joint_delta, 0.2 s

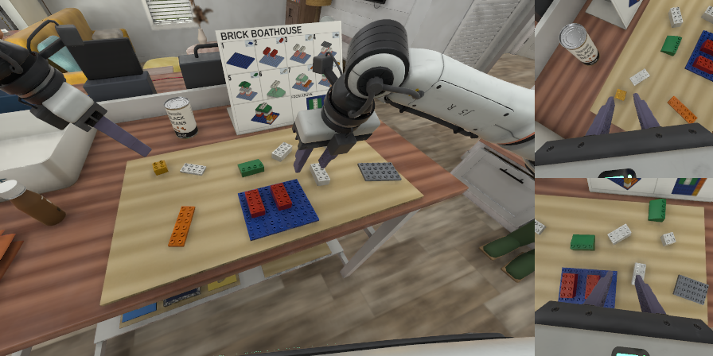R joints 83 39 -70 117 -106 98 64, 470 -133 84, 33 6 -94, 15 -99 -1, 52. L joints 92 61 -76 100 -85 83 0, 527 264 119, 29 -26 -92, -65 -76 1, 44. Torso joints 369. Base. Camera 148 -6 406, 66 -5 -75, -8 -100 0

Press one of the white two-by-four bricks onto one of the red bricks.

R488541503479489480455500 B500500500
